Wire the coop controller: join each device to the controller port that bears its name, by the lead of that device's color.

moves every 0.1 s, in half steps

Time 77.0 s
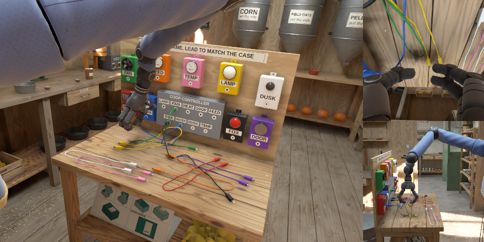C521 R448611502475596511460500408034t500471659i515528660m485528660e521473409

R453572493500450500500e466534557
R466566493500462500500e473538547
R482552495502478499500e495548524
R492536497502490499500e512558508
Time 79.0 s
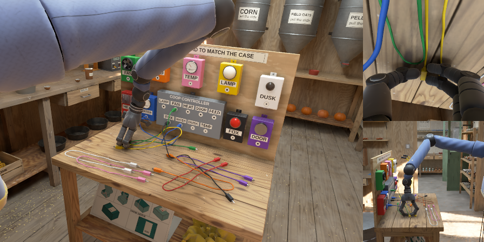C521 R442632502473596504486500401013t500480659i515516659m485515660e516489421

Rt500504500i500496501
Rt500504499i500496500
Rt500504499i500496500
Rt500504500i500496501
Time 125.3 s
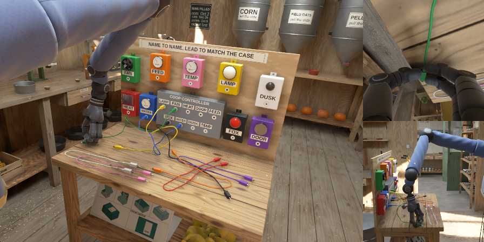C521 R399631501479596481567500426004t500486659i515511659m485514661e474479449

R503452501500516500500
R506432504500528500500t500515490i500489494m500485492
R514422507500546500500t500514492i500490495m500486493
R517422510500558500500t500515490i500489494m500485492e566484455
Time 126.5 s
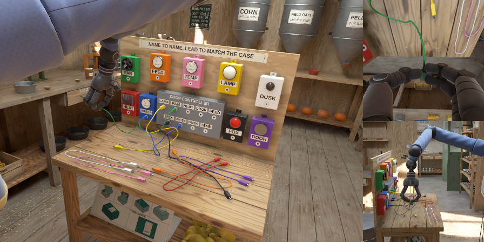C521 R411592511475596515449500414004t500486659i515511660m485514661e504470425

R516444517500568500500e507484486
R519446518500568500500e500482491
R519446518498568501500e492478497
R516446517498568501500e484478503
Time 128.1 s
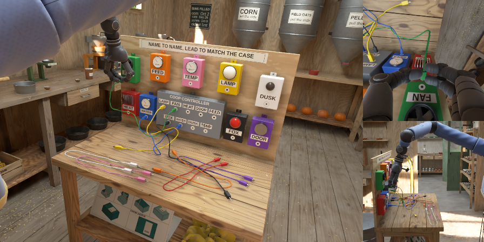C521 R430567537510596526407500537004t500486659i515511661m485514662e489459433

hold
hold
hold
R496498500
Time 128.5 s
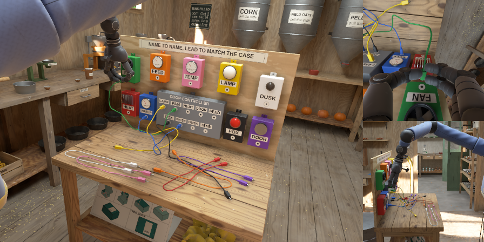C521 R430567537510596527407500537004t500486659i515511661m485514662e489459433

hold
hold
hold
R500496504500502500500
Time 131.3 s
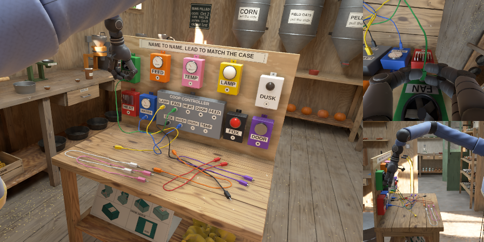C521 R433566544511596527408500538004t500486659i515511661m485514662e486461435

R506498517
hold
hold
hold
R499498507t500517488i500486491m500483489
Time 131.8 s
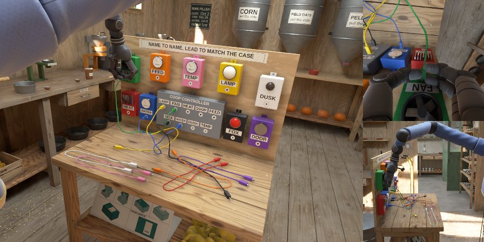C521 R433565545511596527408500538004t500486659i515511661m485514662e486461436

R496498502t500505494i500498495m500495494
R496498500t500490499i500511499m500509498
Rt500485500i500514499m500514498
Rt500483503i500516502m500515500
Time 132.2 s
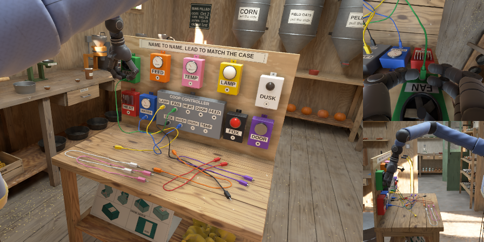C521 R433566545511596527408500538024t500476658i515521659m485522660e486461435

R495494494t500491502i500509501m500509500
R494490487t500497500m500503500e500492496
R496488480500498500500t500501499
R505488463500494500500
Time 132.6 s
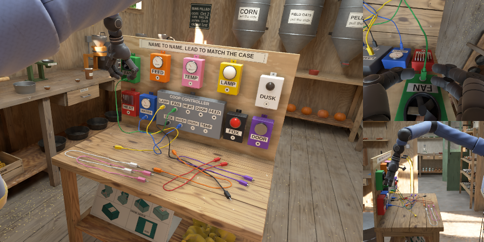C521 R433564542511595528407500537035t500471658i515527660m485528660e487459434

R522492446500488500500
R547502433500484500500
R567516424498480501500e586510433
R579526423498476501500e591516424
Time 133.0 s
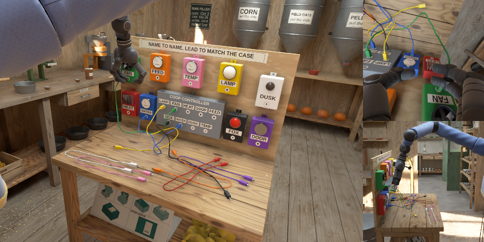C521 R445566526507595529403500524034t500471658i515528660m485528660e502458421

R585532425497474499500e591522420
R588540428497474499500e588530417
R587544430498474501500e584534414
R585548431498476501500e578538415
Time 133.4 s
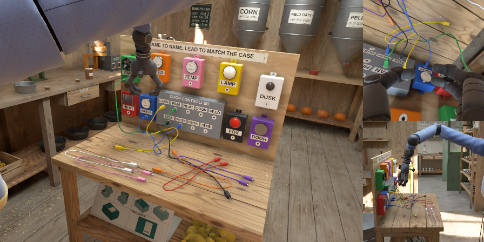C521 R465576511501596529400500504034t500471658i515528660m485528660e522463402

R584550432500476500500e572542415
R582558433499476498500e564546419
R581562436499474498500e559548421
R578568439500474500500e552548424
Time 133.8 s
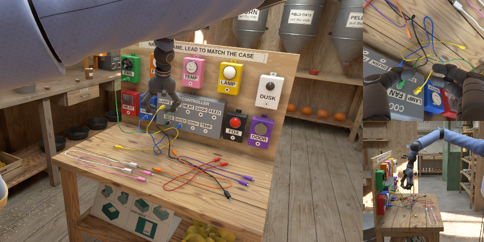C521 R482588498497596529401500487034t500471658i515528660m485528660e536472383

R574570441500476500500
R573574439499476498500
R571576444499474498500
R563586454499474498500e526550455
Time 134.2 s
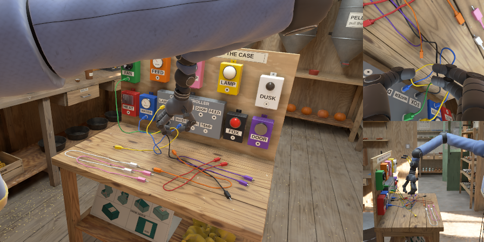C521 R500607483490596527406500465034t500471658i515528660m485528660e546483368

R550594465500476500500e516546477
R521582493500480500500e506544508
R494566516499486498500
R478542525
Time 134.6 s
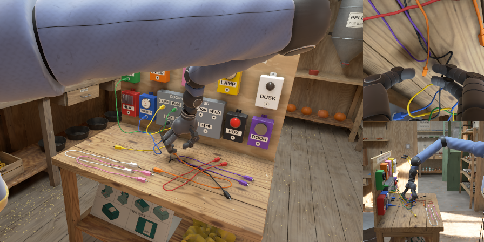C521 R504625483487596524412500453034t500471658i515527660m485528660e547492369

R477522523
R483506512502500499500
R492498501
hold
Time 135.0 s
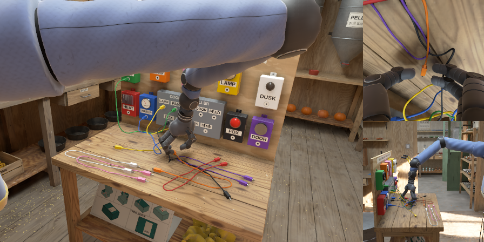C521 R502627485487596525412500453034t500471658i515527660m485528660e546494373

hold
hold
hold
hold
R498496501
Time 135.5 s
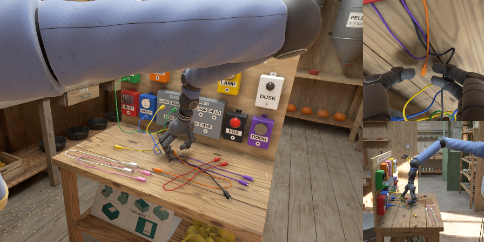C521 R501627485487596525412500453034t500471658i515527660m485528660e546494373

hold
hold
hold
R493506503497510499500t500505500i500495500m500495500
R489514505495520498500
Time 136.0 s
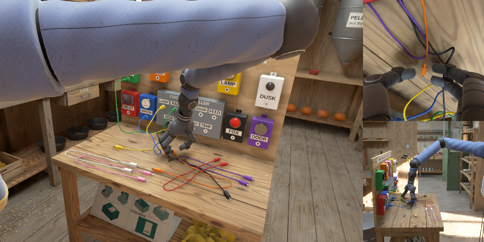C521 R501627486488596525410500456033t500472658i515527660m485527660e546494374

R491520504495516498500i500495500
R495522502497510497500t500503500i500495500m500495500
R496514500i500495500m500495500
R497506499t500502500i500495500
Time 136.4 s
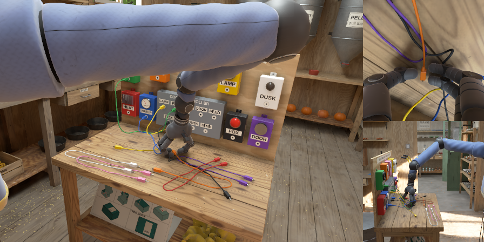C521 R500632487491597523407500463020t500477658i515519660m485520660e545497378

R499500498500500500500t500503500i500495500m500495500
Rt500504500i500496500m500495500
Rt500504500i500496500m500495500
Rt500504500i500496501m500495500
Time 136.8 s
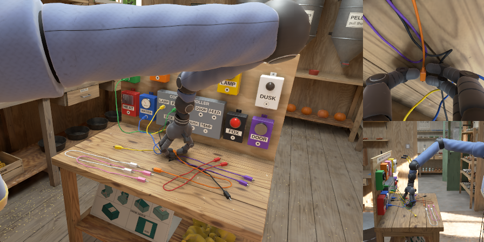C521 R500632486491597523407500463011t500481659i515514659m485515660e545497378

Rt500504500i500496501m500495500
Rt500499500i500496501m500501500
Rt500500499i500500501m500499500
Rt500508496i500495498m500493497
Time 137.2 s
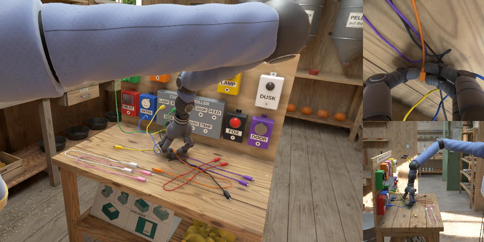C521 R500632486491597523407500463009t500481658i515511660m485514660e545497378

Rt500515491i500490494m500487493
Rt500519488i500486491m500484490
Rt500519489i500486492m500484491
hold
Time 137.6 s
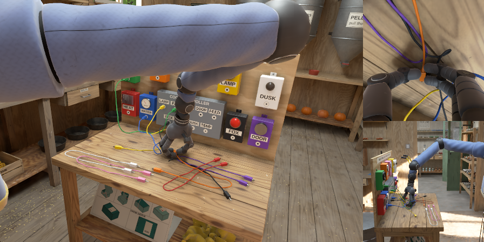C521 R500632487491597523407500464005t500484658i515510659m485513660e545497378

Rt500519488
Ri500486492m500483491
Rt500519488
R496484500
R494468501500502500500e497480499
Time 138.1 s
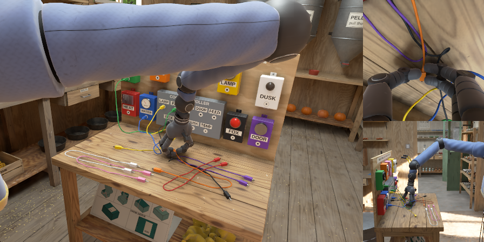C521 R500630487491597523407500464005t500484658i515510659m485513660e545496378

R489446505500506500500
R481426506500510500500
R466406513500516500500
R453392521503522501500e485450511
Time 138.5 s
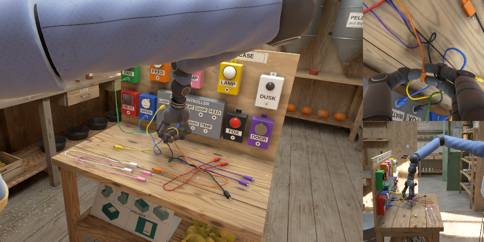C521 R495613489493597525404500473005t500484658i515510659m485513660e544488377

R442386526503526501500e479442521
R436386529503530501500e472444530
R432390528500532500500e468444536
R430390529500534500500e461442541
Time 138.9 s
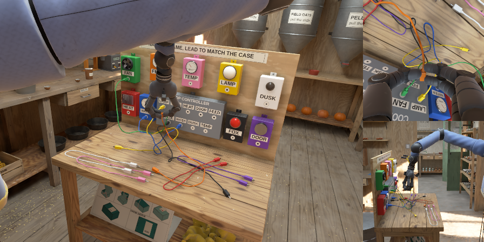C521 R482588495499596528400500497005t500484658i515510659m485513660e538474382

R430392534503534501500e456440544
R431392537503534501500e450438549
R437396550502534499500e442440557
R447406563502534499500e435448564
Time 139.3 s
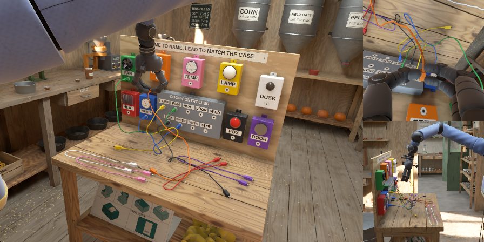C521 R470568503506595529402500520005t500484658i515510659m485513660e526460393

R469434573502528499500
R493464573502520499500
R508486558502512499500
R513498538502506499500
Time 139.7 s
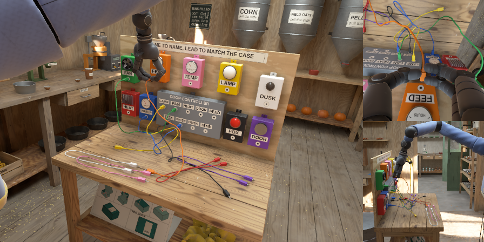C521 R468559519511595528407500537005t500484658i515510659m485513660e516455405

R506502517
hold
hold
hold
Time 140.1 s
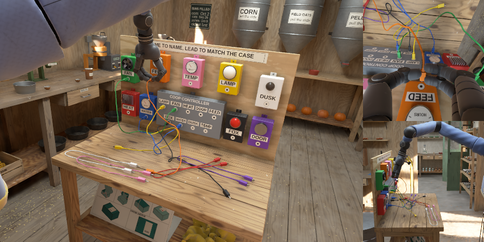C521 R468559521511595529407500537005t500484658i515510659m485513660e515456406

R498498501
hold
R498498501
R500498509
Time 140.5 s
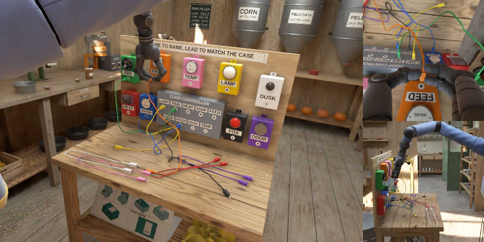C521 R468559521511595529407500537005t500484659i515510659m485513660e515456406

R503498516501502497500
R504498518
R505496515e493500510
R503496512
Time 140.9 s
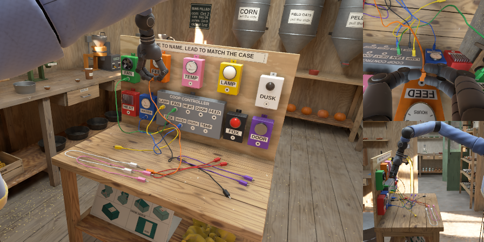C521 R470559525512595529407501538005t500484659i515510659m485513660e514456408

R501496508
R501498506
R501496506
hold
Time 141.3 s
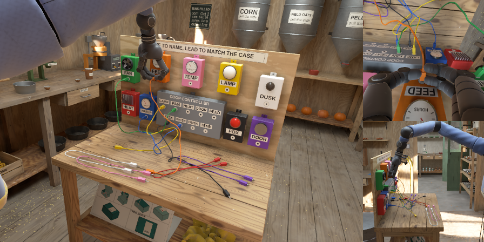C521 R471559527512595529407500538005t500484658i515510659m485513660e513456409

hold
hold
R497498503
R498498505
R501498508
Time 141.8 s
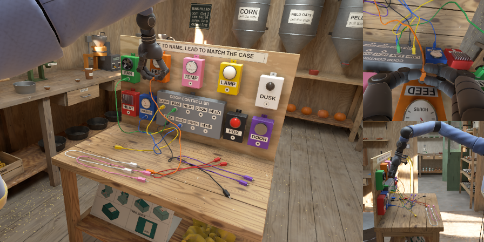C521 R471559527512595529407501538005t500484658i515510659m485513660e513456409

R503498512
R504498514
R503500512
R503498512
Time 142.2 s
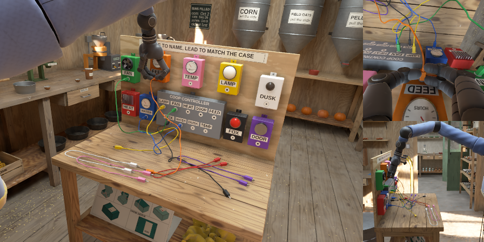C521 R471559528513595529407501538005t500484659i515510659m485513660e512457410

hold
hold
hold
R499496507i500485492
R496496502t500513492i500492495m500489494
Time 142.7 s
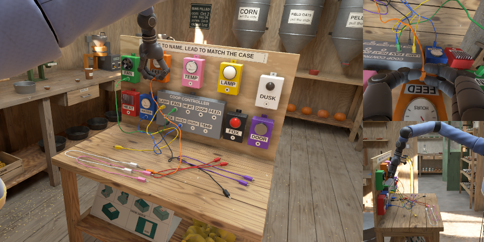C521 R471559528513595530407501537005t500484659i515510659m485513660e512457410

Rt500500497i500506499m500503498
R496494502t500489500i500514501m500513500
Rt500486501i500516501m500516501
R494494496t500486502i500515502
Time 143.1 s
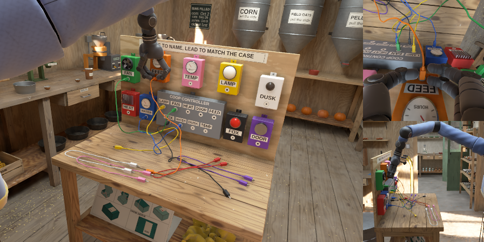C521 R471559529512595530407500538023t500476658i515520660m485521659e512457410

R493494485t500494501i500507501m500509501
R495494474t500499500i500503500m500503500
R495492454500502500500m500500499
R494492433m500499500e526492460
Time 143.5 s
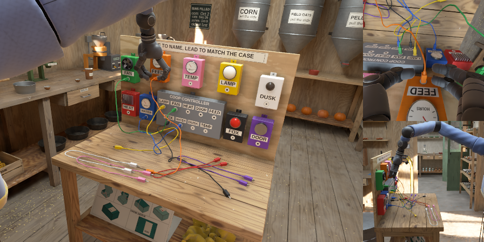C521 R471558523513595530408500538036t500470659i515527660m485529660e515456406

R501496410498506501500t500501500m500499500e536492444
R510504395498508501500e545500434
R532520396498512501500e553512428
R554538401496514502500e557526426
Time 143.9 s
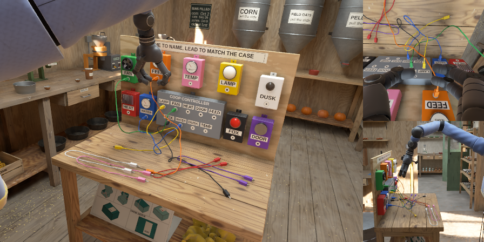C521 R473559504514595529409500542035t500471659i515528660m485528660e525455391

R573554419496516502500e558540433
R587564439496518502500e553548441
R592568457496518502500e547552448
R594572465498518501500e540554456
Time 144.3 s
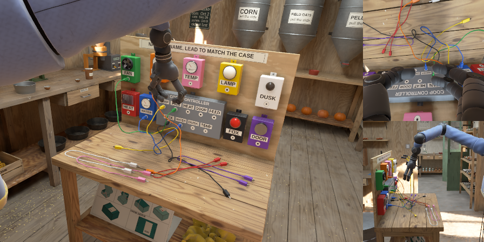C521 R491572488516595526416500554034t500471659i515528660m485528660e536464378

R595572468497516499500e538554457
R598570469499516498500e534554459
R595572468500518500500e532554459
R596570470500518500500e529552461
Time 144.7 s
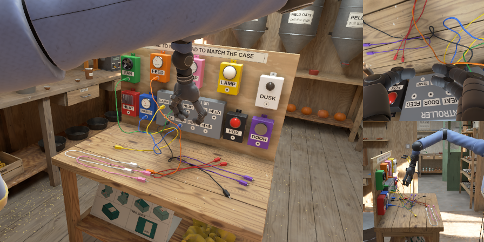C521 R516591480519596522424500566034t500471659i515528660m485528660e544475368

R595572468500518500500e525550463
R596572470500516500500
R592576470500516500500
R586576472499516498500
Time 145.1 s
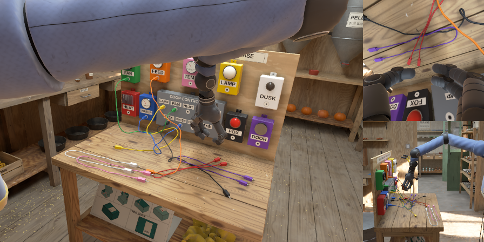C521 R538608473520596518434499575034t500471659i515528660m485528660e549486360

R569570478499514498500e512546488
R549562482500510500500e508538494
R526550490502506499500e504530500
R511536495501504497500
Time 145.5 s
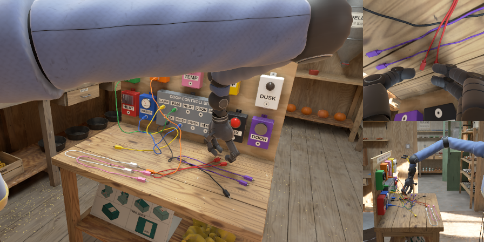C521 R550623470521596516440500580034t500471659i515528660m485528660e550494359

R501516497
hold
hold
hold
hold
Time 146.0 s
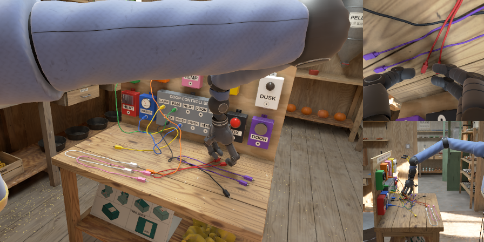C521 R551625469522596516441500580034t500471659i515528660m485528660e551495359

R498508501t500505500i500495500m500495500
R497520503500498500500
R499518503i500495500m500495500
R498510501t500503500i500495500m500495500
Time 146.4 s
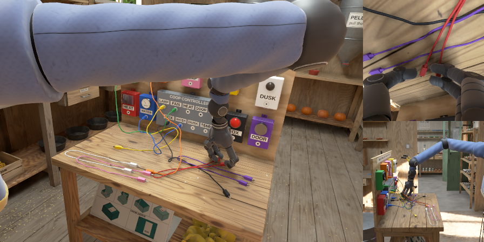C521 R551629470522596516440500580025t500476659i515523660m485523660e551497360

R497506497i500495500m500495500
R495506498t500503500m500496500
R497506499t500503500
R498506501t500501499
